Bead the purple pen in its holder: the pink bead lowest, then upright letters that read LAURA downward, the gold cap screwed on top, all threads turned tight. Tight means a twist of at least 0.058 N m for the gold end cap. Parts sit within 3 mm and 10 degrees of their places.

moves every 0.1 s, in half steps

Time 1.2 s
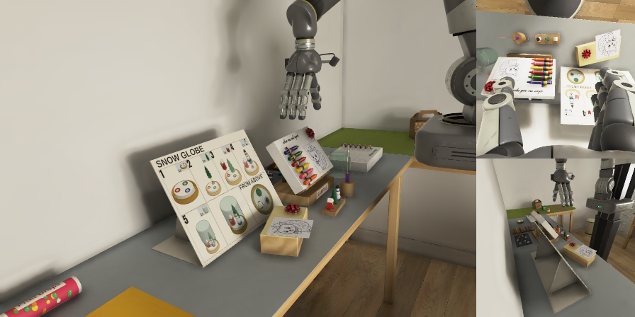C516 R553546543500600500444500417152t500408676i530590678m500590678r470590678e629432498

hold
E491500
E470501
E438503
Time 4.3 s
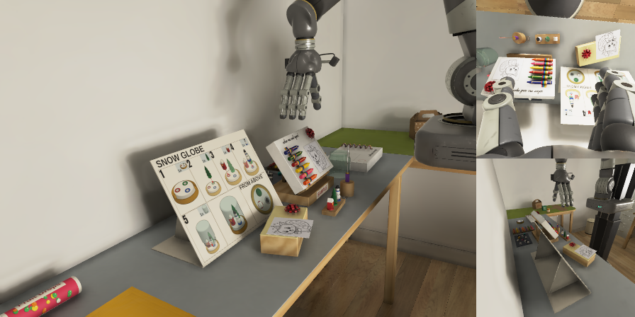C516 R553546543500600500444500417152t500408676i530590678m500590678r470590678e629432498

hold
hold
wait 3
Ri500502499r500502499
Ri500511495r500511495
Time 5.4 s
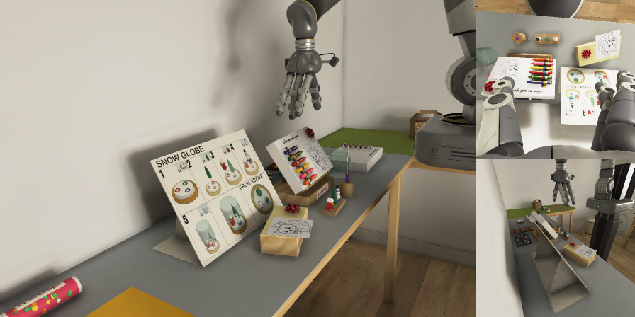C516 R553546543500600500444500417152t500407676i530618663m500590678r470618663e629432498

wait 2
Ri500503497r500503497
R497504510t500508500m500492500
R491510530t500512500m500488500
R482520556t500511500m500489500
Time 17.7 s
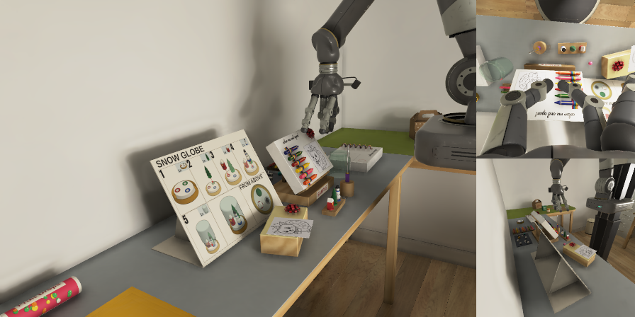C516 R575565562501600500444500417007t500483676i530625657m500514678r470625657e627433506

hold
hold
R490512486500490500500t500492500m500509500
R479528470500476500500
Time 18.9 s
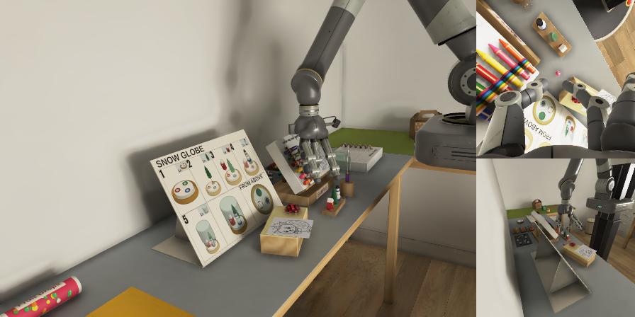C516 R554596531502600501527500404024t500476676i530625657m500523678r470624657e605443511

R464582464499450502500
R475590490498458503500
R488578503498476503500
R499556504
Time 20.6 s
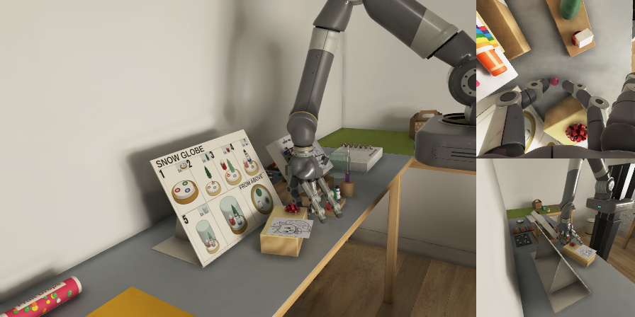C516 R549624529500600500550500413024t500476676i530625657m500523678r470624657e583462519

R500506500
hold
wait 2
R500500500
R500502500
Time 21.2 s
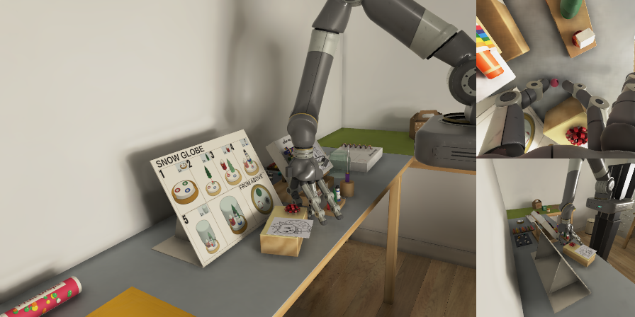C516 R549625529500600500550500413024t500476676i530625657m500523678r470624657e582463519

R500504500
R500504500
R500504500
R500506500
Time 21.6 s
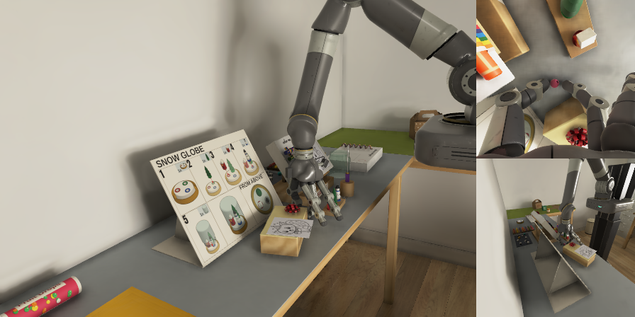C516 R549626529500600500550500413024t500476676i530625657m500523678r470624657e581464519

R500500500
hold
hold
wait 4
Rt500504500m500496500
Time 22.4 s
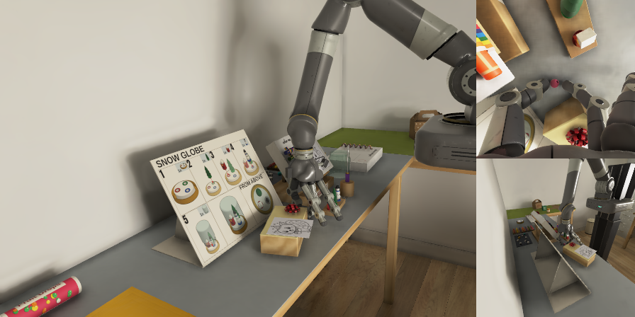C516 R549625529500600500550500413024t500476676i530625657m500523678r470624657e582464519

Rt500505500m500495500
Rm500495500
Rt500505500m500495500
Rt500501500m500499500
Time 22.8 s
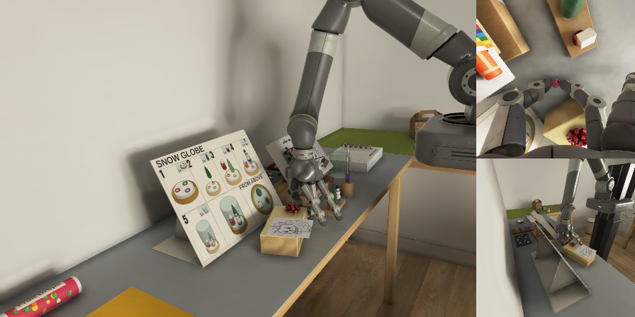C516 R549625529500600500550500413014t500480676i530625657m500518678r470624657e582464519

Rt500503499i500497503m500495498r500496503
Ri500494505r500493506
Rt500504499i500493506m500495498r500492506
Ri500494505r500493505
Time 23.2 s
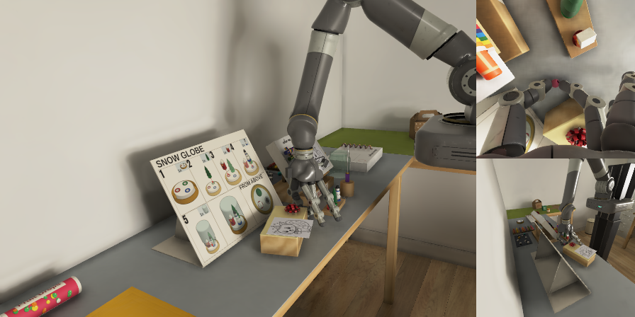C516 R549625529500600500550500413012t500481676i530620661m500516677r470619662e582464519

Rt500503499i500494504m500497499r500493505
Ri500496503
Ri500497502
R500496500i500496503r500498502
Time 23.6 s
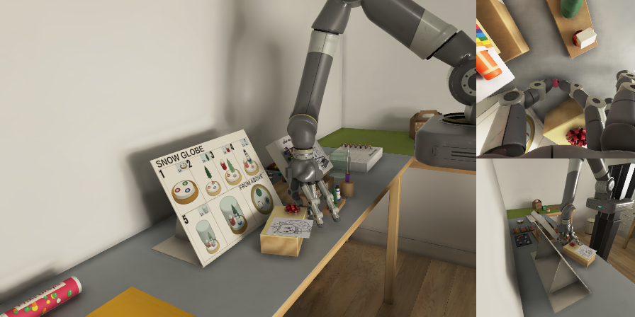C516 R549625529500600500550500413012t500482676i530614666m500516677r470612666e582464519

R500490500
R500486500
R500484500
R500488500
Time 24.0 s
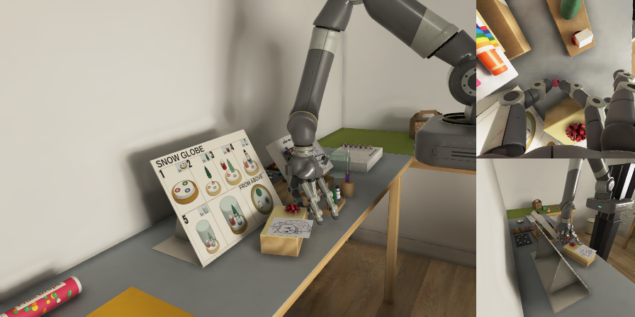C516 R549623529500600500550500413011t500482676i530611668m500516677r470611668e583461519

hold
hold
hold
R500482500
R501460498
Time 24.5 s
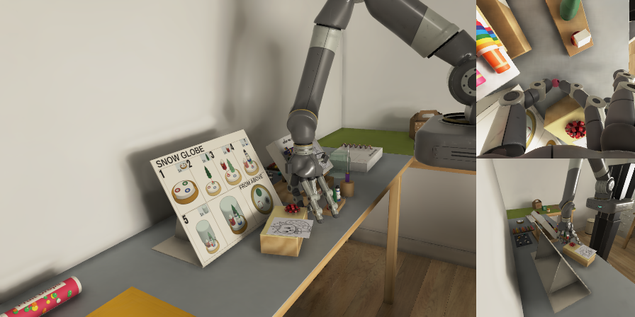C516 R549621529500600500550500413011t500482676i530610668m500516677r470611668e585460518

R497436490
R492420480501502496500
R479418458504504491500
R466428434507504487500
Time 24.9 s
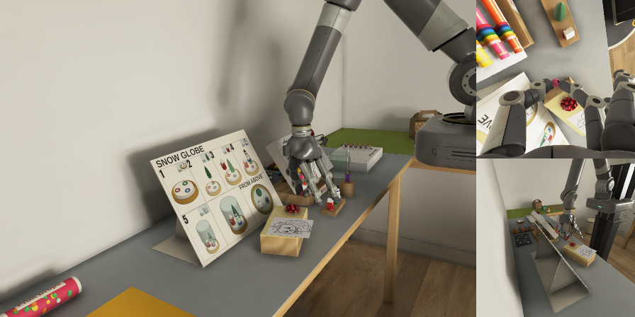C516 R547605524503600501549500413011t500482676i530610668m500516677r470611668e593450511

R456446417508504486500
R452462409508504486500e478504430
R449482407503506485500e464520440
R448496404500506483500t500503499m500496499r500499501
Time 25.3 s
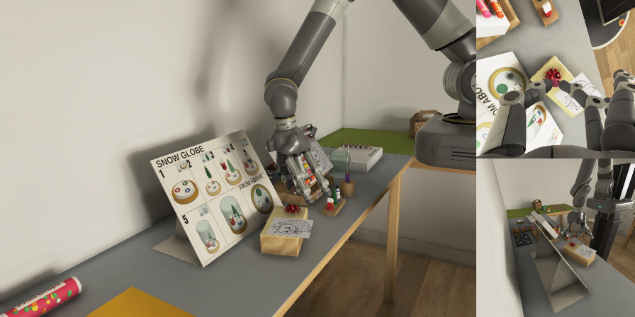C516 R537596505513599506546499411011t500482676i530610668m500516677r470611668e589450496

R448506404497504483500r500498501
R447512406499504484500
R447516406499504484500i500499500r500499500
R448518404496502485500r500499500
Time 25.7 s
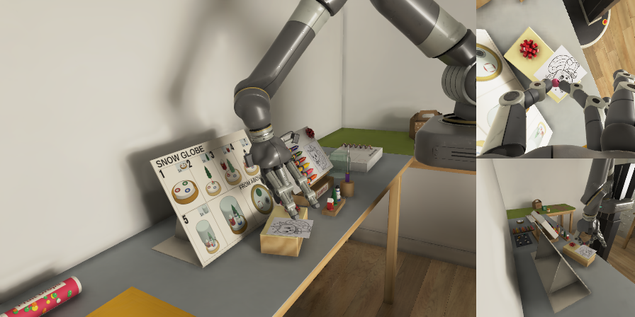C516 R526598483526596504542493410011t500482676i530610668m500516678r470609669e577461488

R449522407496502485500i500499501
R449528410498504486500e444580455
R449534410498504486500e446590452
R450540412498502486500i500500499
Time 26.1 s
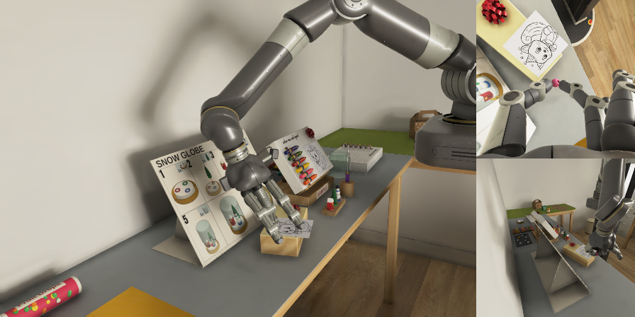C516 R515604463538593502538486409011t500482676i530609669m500516678r470608669e565479478

R454546420499502487500
R457550425501502491500
R465558438502502494500i500499501
R475564455501502496500
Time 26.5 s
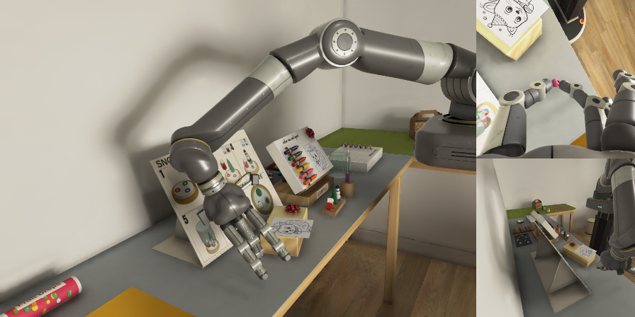C516 R506615446546589502536484408011t500482676i530609668m500516678r470608669e557504469

R486558478
R492544494500500500500m500497499
R497524500t500501500i500500499m500499500
Rt500499500i500501499m500501500
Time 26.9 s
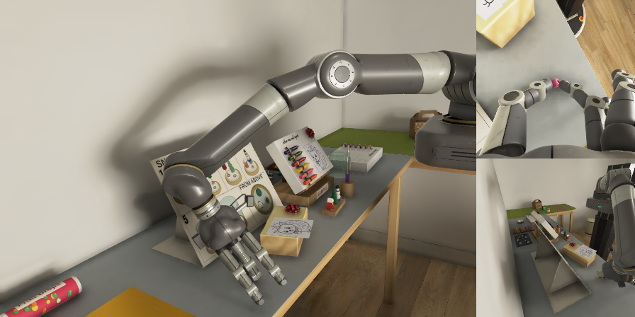C516 R504625443548588503535484408011t500482675i530608670m500516678r470608669e555517466

Rt500498500m500502500
Rt500496500m500503500
Rt500495500m500504500
hold
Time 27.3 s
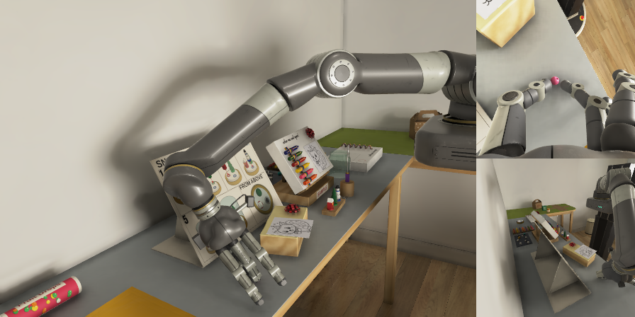C516 R504625443547588503535484408017t500480675i530609669m500520678r470608669e555517466

Rt500495501
hold
R500492500t500496501
R500482500
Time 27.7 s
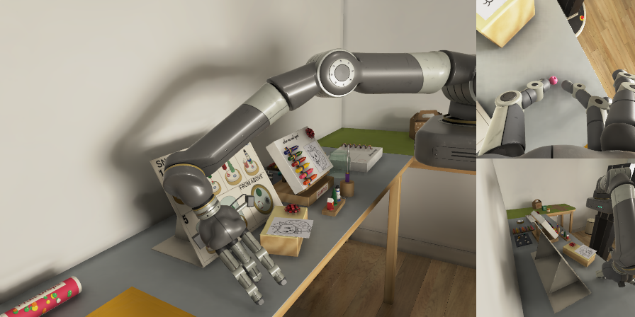C516 R504624443547588503535484408022t500476676i530609669m500522678r470608669e555516466

R502474501499502512500t500499500i500505497r500506497
R504470501500502524500i500510493r500511493
R507468500501504530500i500512491m500501500r500512491
R507474500500504532500i500510492r500509492
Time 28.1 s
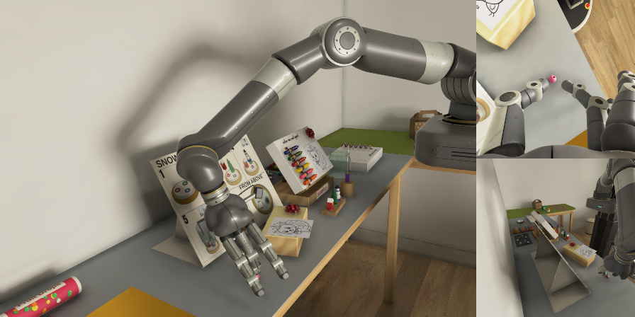C516 R505618443534594502536489407023t500475676i530618663m500522678r470617663e559498468

R506480502498502530500r500506495
R506484502500502532500i500504497r500504497
R507490500498502533500r500503498
R507492500498500533500
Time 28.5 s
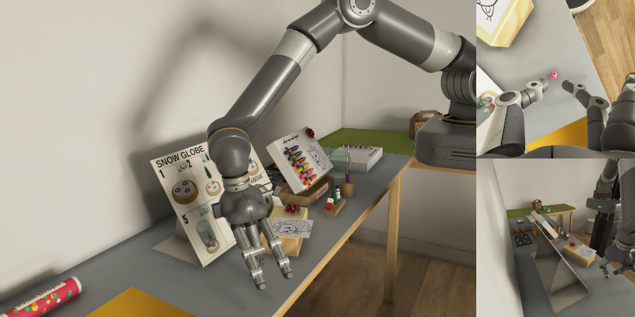C516 R506615443510599500535497406024t500475676i530625657m500522678r470624657e566479469

R504494501499500522500
hold
R498500499500498503500
hold
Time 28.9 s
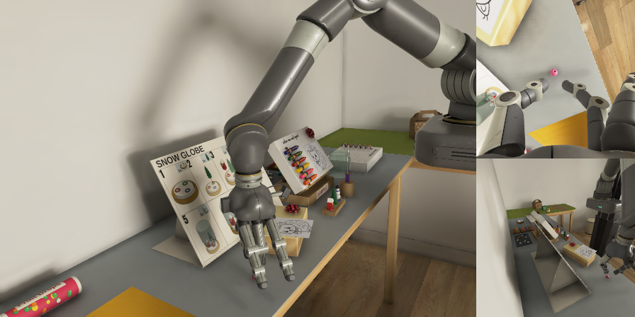C516 R506615443500600500536500407024t500475676i530625657m500522678r470625657e570474469

R502500501500500500500
hold
hold
R502500501500508500500t500501500m500498500e501500491
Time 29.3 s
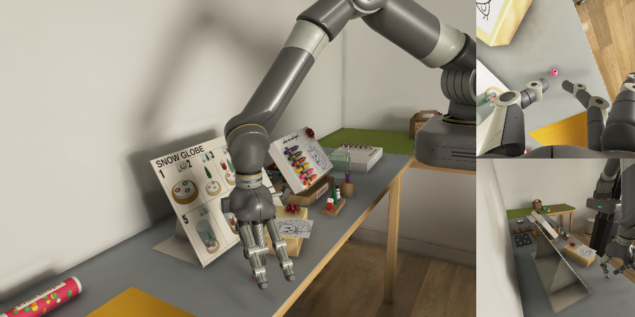C516 R506615443500600500536500407024t500475676i530625657m500522678r470625657e570474469

R503502502500518500500t500503499i500497502m500495498r500497502e504498488
R503504502500530500500t500502499i500499500m500497499r500499500
R502510504500538500500t500501500i500501499m500501500r500501499
R504528505500536500500t500499501
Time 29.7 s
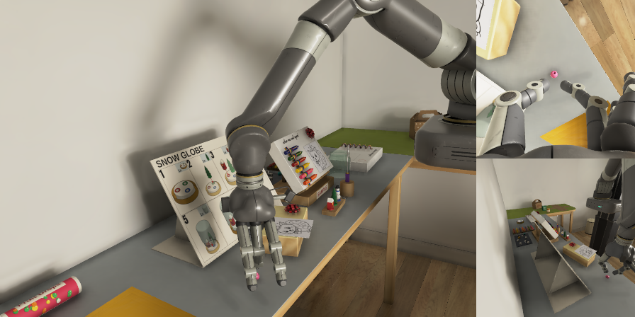C516 R506616444500600500515500401019t500477675i530623658m500519677r470623658e570474466

R505544503500530500500t500499501m500502501
R503546502500518500500
R500536500
R500520500
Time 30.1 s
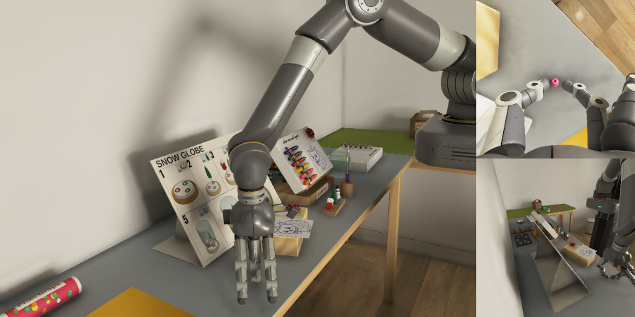C516 R507625444500600500500500400023t500476676i530625657m500522678r470625657e567480464

hold
hold
Rt500504500m500496500
Rt500505500m500495500
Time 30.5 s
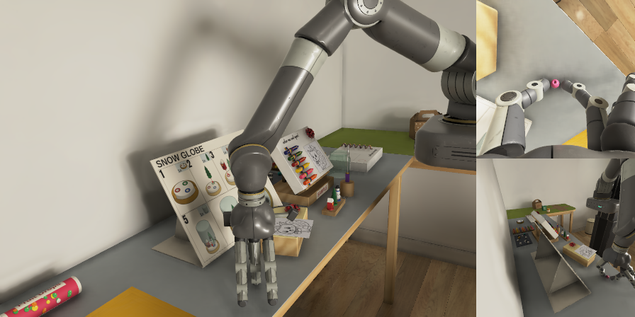C516 R507625444500600500501500400020t500477676i530625657m500520678r470625657e567480464

Rt500505500m500495500
Rt500505500m500495500
Rt500502499m500498499
Rt500504498i500495504m500495498r500495504
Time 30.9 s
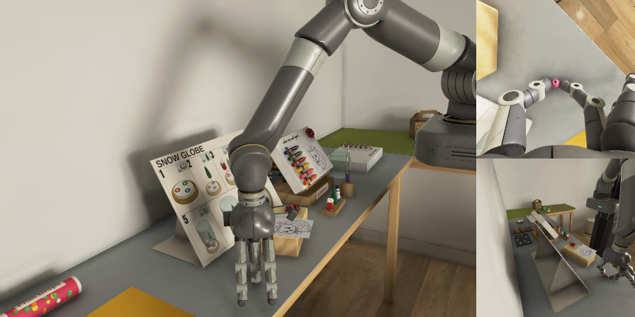C516 R507625444500600500501500400014t500479676i530625657m500516678r470625657e567480464

Ri500493506r500493506
R500496500t500504499i500493506r500493506
R500492500498500499500i500492506r500492506
R497488500498500489500i500493505r500493505
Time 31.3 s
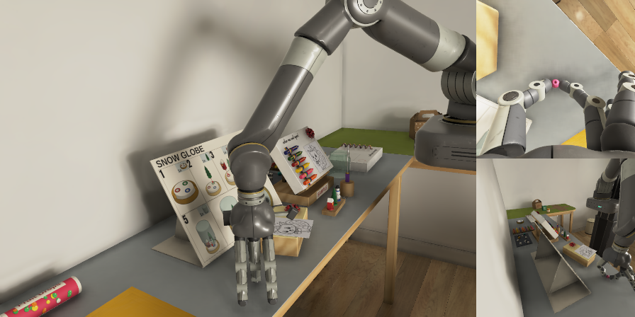C516 R507625444502600500501500400012t500480676i530615665m500516678r470615664e567480464

R494488501496500478500i500494504r500494504
R493494503495498472500i500494504r500494504
R493498503495500472500
R494500501497500473500
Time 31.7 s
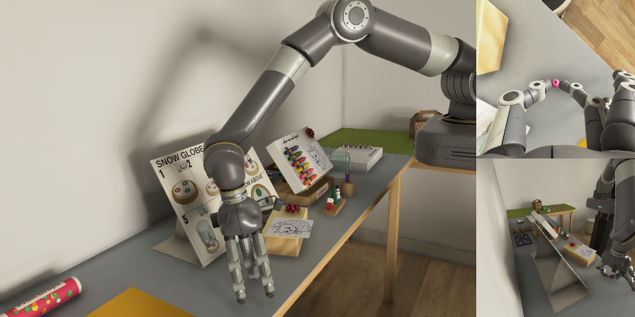C516 R506623445521598497501497400012t500480676i530609669m500516678r470609669e562488468

R494502501498500472500
R496506499497498470500
R496508502496498475500
R499508502497500483500
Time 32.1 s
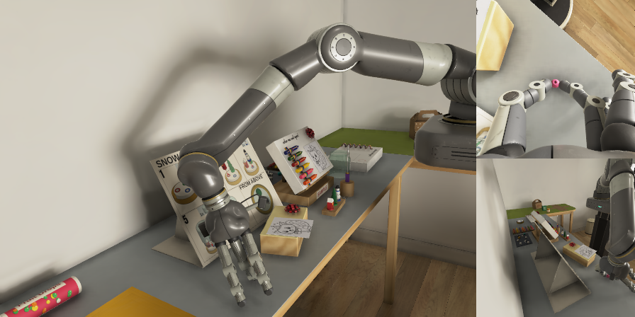C516 R505624445540592495501494400012t500480676i530608669m500516678r470609669e557503469

R500508500m500496499
Rt500501500m500499500
Rt500499500m500501500
Rt500497500m500502500
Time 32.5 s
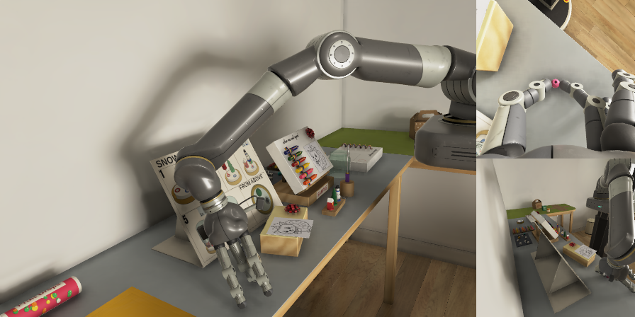C516 R505625445541591495501494400014t500480676i530608669m500517678r470609669e556507470

Rt500496500m500503500
Rt500496500m500504500
Rt500496500
hold
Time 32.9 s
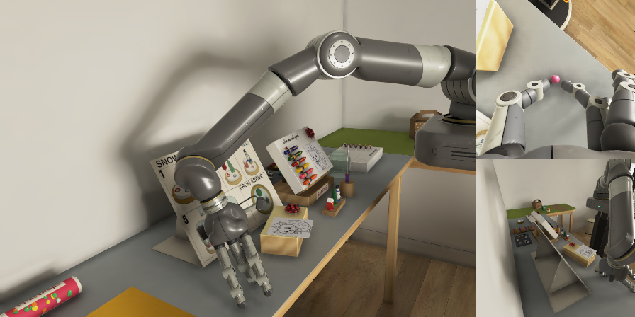C516 R505625445541591495501494400022t500476676i530608669m500521678r470609669e556507469

R500498500t500497500
R500490500
R502480501500500503500t500499500i500505497r500504497
R503472500501500513500t500501500i500510493m500501500r500510493
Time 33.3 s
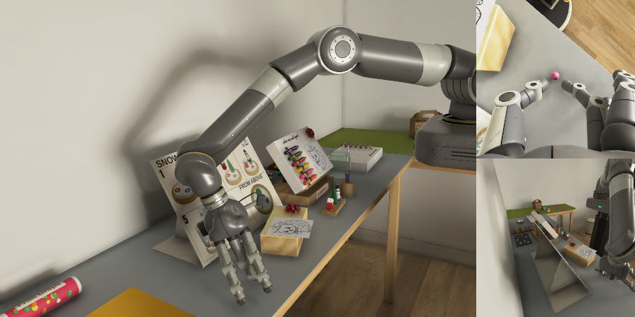C516 R505622445539592495501494400024t500474676i530611668m500521678r470610668e556504470

R506468499504500522500i500512491r500512491
R507468500503502527500i500510492r500511492e534408490
R507472500503502527500i500507494r500507494
R506480499505500528500
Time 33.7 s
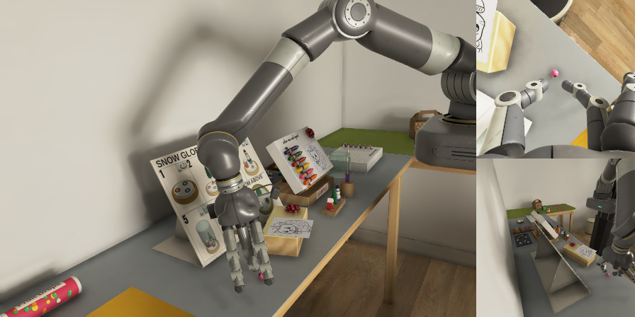C516 R506616444520598497501497400024t500475676i530623659m500522678r470623659e563486468

R506488499505500528500r500501499
R507492500503500527500i500501499r500505496
R506494499504500525500i500501499r500505496
R503496500503500517500
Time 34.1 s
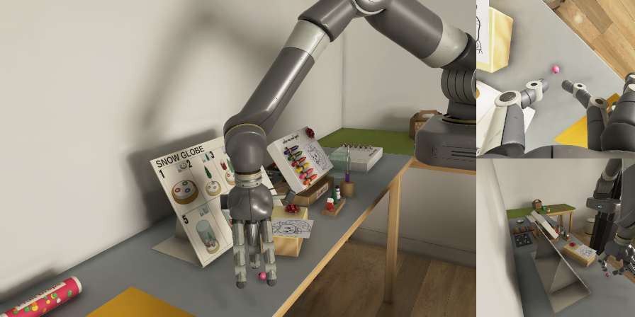C516 R507615444501600500501500400024t500475676i530624657m500522678r470625657e570474465

hold
hold
hold
hold
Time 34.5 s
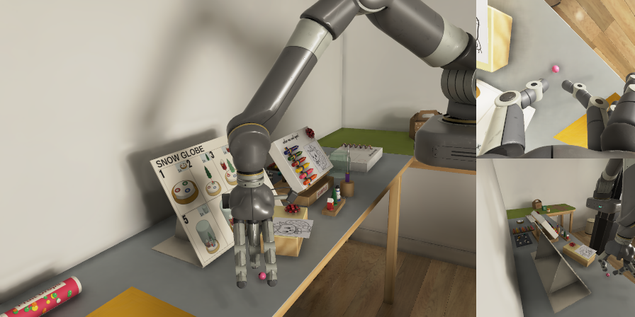C516 R507615444500600500501500400024t500475676i530624657m500522678r470623658e571473465

R507504500500492500500t500501500m500499500
R514512500500486500500
R519532501500484500500
R517548500500484500500
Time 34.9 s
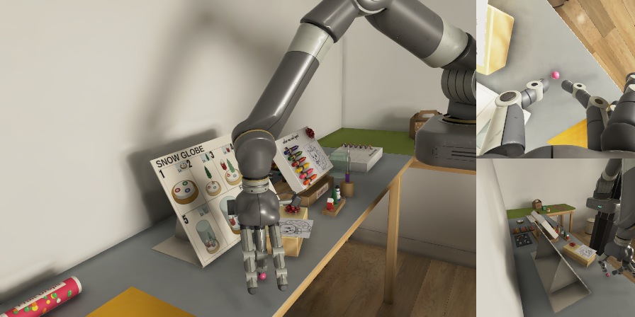C516 R510620444500600500511500401022t500476676i530625657m500521678r470623658e570474465

R510546500
R503532500
R503516500
hold
